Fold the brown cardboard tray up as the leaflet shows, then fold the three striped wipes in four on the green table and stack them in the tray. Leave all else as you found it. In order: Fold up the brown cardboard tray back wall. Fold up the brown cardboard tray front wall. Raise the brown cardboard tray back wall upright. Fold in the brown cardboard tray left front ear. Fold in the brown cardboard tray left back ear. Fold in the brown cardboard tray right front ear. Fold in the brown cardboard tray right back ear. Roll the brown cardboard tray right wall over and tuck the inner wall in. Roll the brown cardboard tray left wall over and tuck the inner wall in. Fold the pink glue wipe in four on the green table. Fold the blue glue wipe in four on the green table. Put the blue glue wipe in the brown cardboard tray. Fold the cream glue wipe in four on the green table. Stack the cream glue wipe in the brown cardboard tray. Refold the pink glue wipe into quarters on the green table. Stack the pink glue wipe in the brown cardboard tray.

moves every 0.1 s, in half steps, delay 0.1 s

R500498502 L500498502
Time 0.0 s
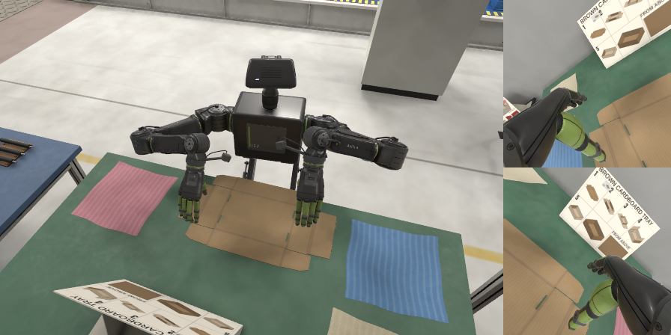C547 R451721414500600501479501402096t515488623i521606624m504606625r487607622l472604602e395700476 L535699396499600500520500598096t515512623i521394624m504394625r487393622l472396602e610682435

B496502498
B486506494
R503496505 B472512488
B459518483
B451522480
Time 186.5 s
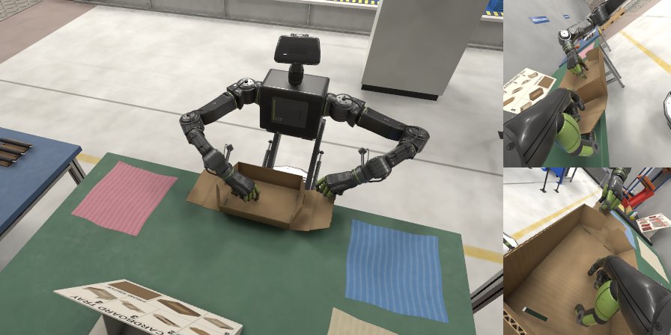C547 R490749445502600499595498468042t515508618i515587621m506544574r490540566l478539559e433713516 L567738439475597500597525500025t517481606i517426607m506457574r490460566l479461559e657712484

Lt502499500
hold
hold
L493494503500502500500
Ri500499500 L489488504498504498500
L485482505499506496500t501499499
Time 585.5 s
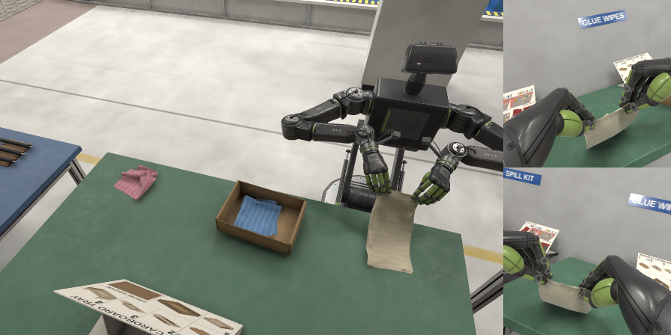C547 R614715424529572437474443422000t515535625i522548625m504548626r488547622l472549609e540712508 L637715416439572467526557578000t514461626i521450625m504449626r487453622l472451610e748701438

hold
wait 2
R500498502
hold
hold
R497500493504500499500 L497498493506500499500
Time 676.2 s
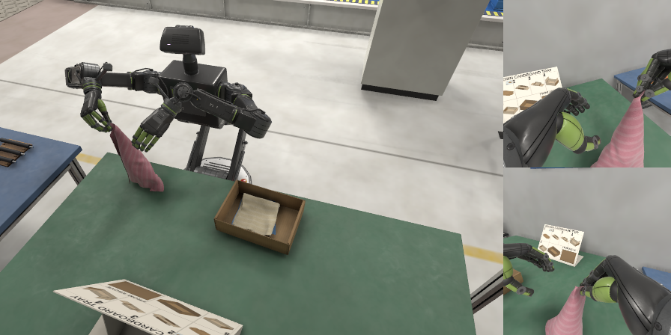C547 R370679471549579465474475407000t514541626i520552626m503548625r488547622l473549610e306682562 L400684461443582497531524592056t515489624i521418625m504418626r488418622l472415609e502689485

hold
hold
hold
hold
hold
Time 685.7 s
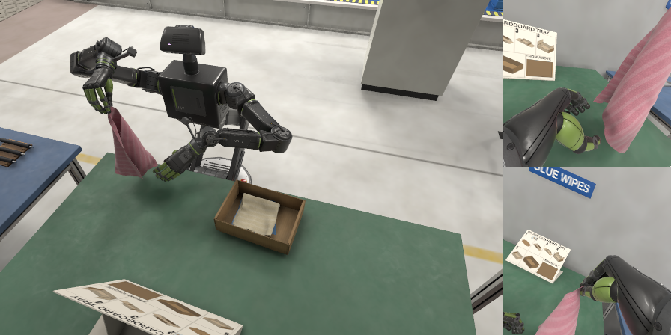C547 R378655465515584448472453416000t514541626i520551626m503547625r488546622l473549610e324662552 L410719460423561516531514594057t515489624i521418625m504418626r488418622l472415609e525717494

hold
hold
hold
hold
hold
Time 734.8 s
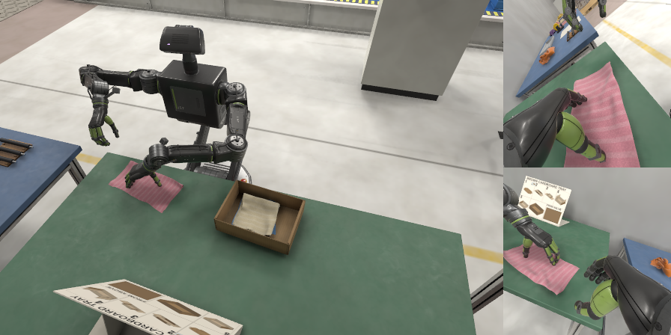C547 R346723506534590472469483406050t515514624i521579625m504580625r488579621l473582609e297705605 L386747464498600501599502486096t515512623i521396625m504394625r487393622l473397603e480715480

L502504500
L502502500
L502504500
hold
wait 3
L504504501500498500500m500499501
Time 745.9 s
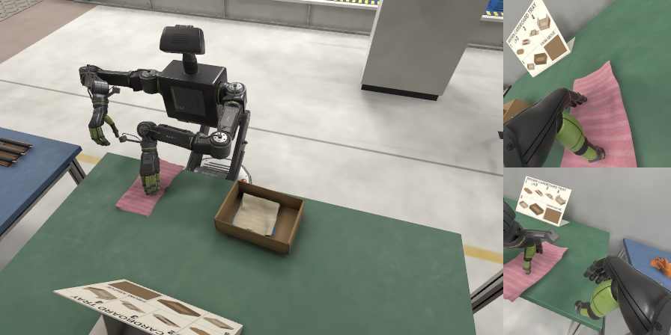C547 R346723506534590472469483407050t515514624i521579625m504580625r488579621l473582609e297705604 L391748465500600497495503600096t516508623i521396625m504393625r487393622l473397603e465712481

L503504505m499502500
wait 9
Lt499500500
hold
Lm500502500
hold
hold
hold
hold
Lm501500500
Lm501500501
hold
hold
hold
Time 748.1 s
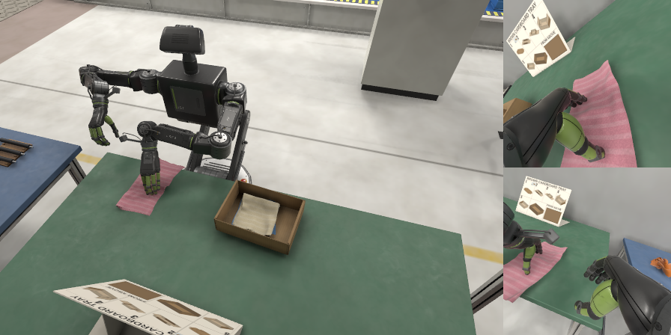C547 R346723507534590472469483407050t515514624i521579625m504580625r488579621l473582609e297705604 L391748466500600497495503600096t516508623i521396625m504394626r487393622l473397603e465712481

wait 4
Lm499500500
R505498497 L502500502
R512500490498500500500 L502492502502500498500e498484500
R520502484 L504480501e502470498
R529504478496500501500 L504470501t500502501e504460499
R535504473494500501500 L508468502499504506500t500504500e517460498
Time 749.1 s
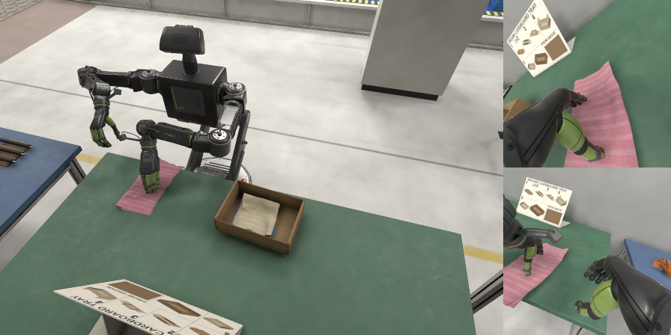C547 R349724504534590471469482407050t515514624i521579625m504580625r488579621l473582609e296705601 L391746466501600498495502600096t515508623i521396625m504394626r487393622l473397603e465709481

R535504473494500501500 L514474501496508511500e538466496
R535504473494500501500e498496461 L520480500493512515500
R535504471494498501500 L520484500490514516500t500501500
R533502470494498501500 L520484500490514516500
R533506472494500499500 L520486502490514516500
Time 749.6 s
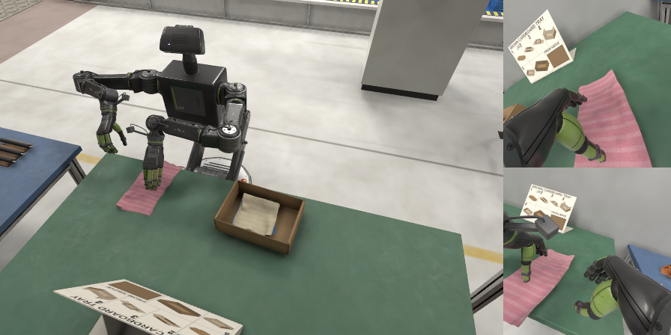C547 R358725495534588466470476408050t515514624i521579625m504580625r488579621l473582609e296704589 L395740466489599493504508600096t515512623i521396625m503394626r487393622l473397603e475702480

R533504472494500499500 L520486502492512517500
R535502473494500501500 L520486500492512517500
R535504473494500501500 L520486500490514516500
R533504470494500501500 L520486500490514516500e552524505
R533504470494500501500 L520484500492514517500
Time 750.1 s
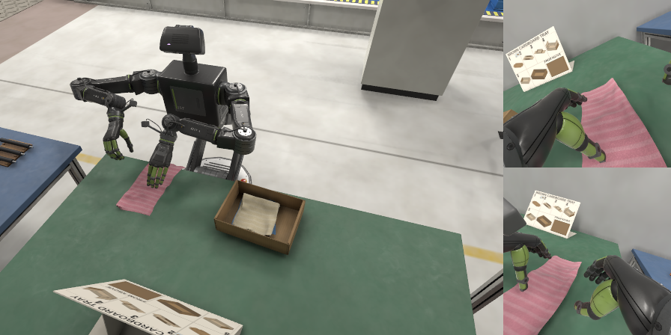C547 R366727487534586462470471409050t515514624i521579625m504580625r488579621l473582609e297706576 L399736466472595487515518597096t515512623i521396625m503394626r487393622l473397603e489705480

R533504472494498501500 L520486500492512517500
R535504473494498501500 L520486500490512516500
R535504473494500501500 L520488502490514516500
R535504473494500499500 L520486500490514516500
R533504472494500499500e517506461 L520486500492514517500
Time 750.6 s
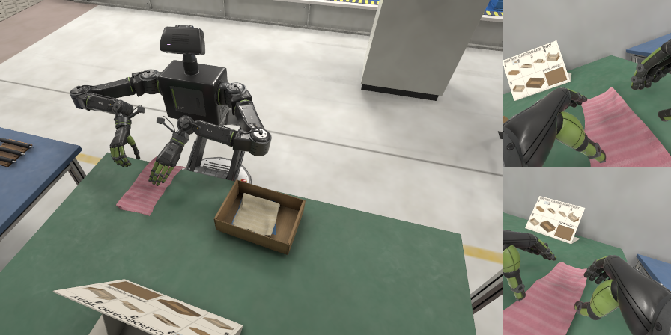C547 R375729479534584458471466410050t515514624i521579625m504580625r488579621l473582609e301708563 L403733465456588483524529593096t515512623i521396625m503394626r487393622l473397603e504710483

R528504475494500501500e515502466 L518488500493512515500
R523502480494500501500 L514492501494510511500
R515502489 L508494502496506507500
R507500497 L503496503
L502496502
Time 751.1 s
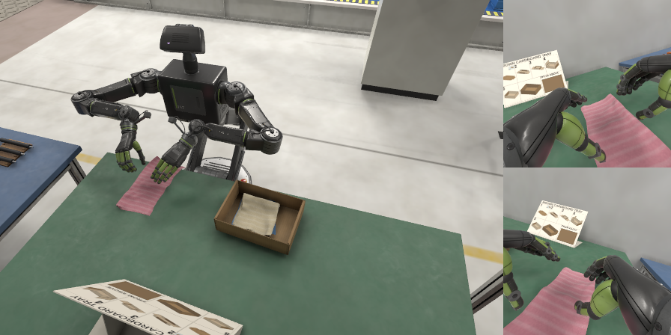C547 R381730473534582454471463412050t515514624i521579625m504580625r488579621l473582609e305710555 L407731465446582483528537589096t515512623i521396625m503394626r487393622l473397603e515713488

hold
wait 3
L500498500
L498498500
hold
hold
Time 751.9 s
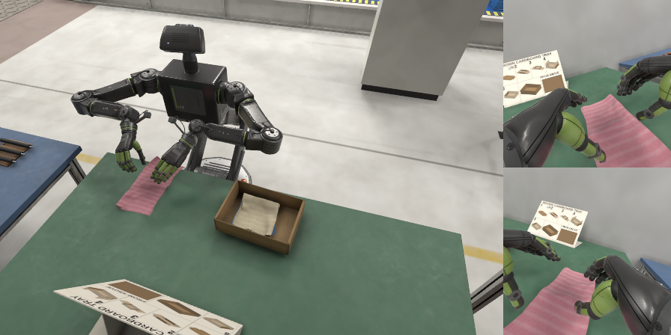C547 R381730473534582454471463412050t515514624i521579625m504580625r488579621l473582609e305710555 L406730465446582483528537589096t515512623i521396625m503394626r487393622l473397603e515713488

hold
B497500500
B485500499
B470501498
R504492511 L504492511498500502500 B457502496
B451502496
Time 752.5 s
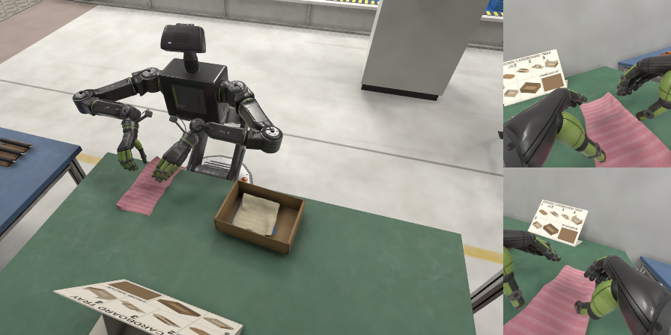C547 R382731478534582455471464411050t515514624i521579625m504580625r488579621l473582609e307710561 L408731470446583484529536589096t515512623i521396625m503394626r487393622l473397603e517713494

B453501496
B464501497
B479501499
hold
hold
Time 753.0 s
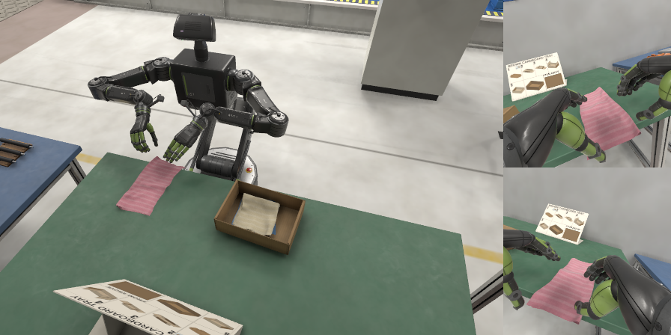C547 R389729501533582453470462412050t515514624i521579625m504580625r488579621l473582609e314710582 L414730492445582483529538588096t515512623i521396625m503394626r487393622l473397603e523713513

hold
hold
hold
hold
hold
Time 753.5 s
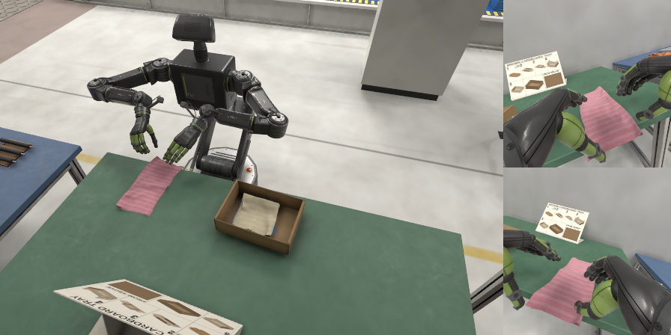C547 R389730499534582454470463412050t515514624i521579625m504580625r488579621l473582609e314710582 L414730491445582484529537588096t515512623i521396625m503394626r487393622l473397603e523713513

hold
hold
hold
R503502505496500501500 L501502504496500501500t500489502i500512501m501512500r500512500l500510505
R505510505489500504500 L501508506489500504500
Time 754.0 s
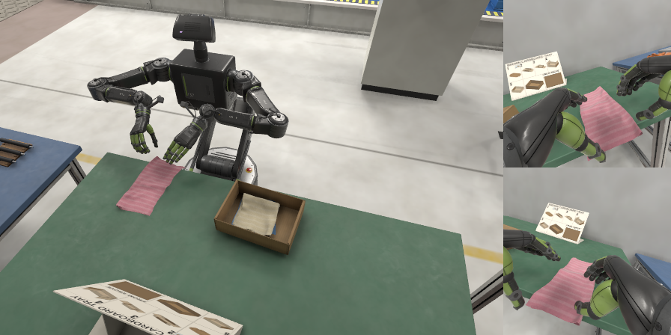C547 R389730499534582454470463412050t515514624i521579625m504580625r488579621l473582609e314710582 L414730490445582484529537588096t515512623i521396625m503394626r487393622l473397603e523713513

R505518507482500506500 L500516510482500506500t500487501i500512500m500511500r500511500l500510505
R507522508478500508500 L497520512478500508500t500490499i500508499m500511499r500511500l500511503
R510524510476498507500 L499522514478500509500t500491499i500510499m500511499r500511500l500511502
R510522510476498507500 L499520514478500509500t500490500i500510500m500512500r500511500l500506500
R507516514476500507500 L502516517476500509500t500495500i500505500m500505500r500504500l500503500
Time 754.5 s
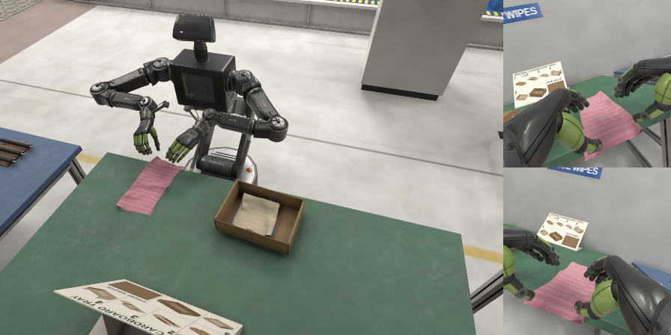C547 R390735500530575441473448419050t515514624i521579625m504580625r488579621l473582609e314718583 L414735492441575471527552581066t515495624i521414625m504413625r488412622l473415610e524721514

R507512516476500507500 L504510519476500509500t500495500i500503500m500505500r500505500l500501500
R506508518476500507500 L506506520476500507500t500497500
R506508520476500507500e503530513 L506508520476500507500t500499500i500502500m500501500e507526514
R506508520476500507500e503528513 L506508518476500509500t500493500i500505500m500502500
R506506518476500507500e503530513 L506506518476500509500t500497500i500501500m500501500
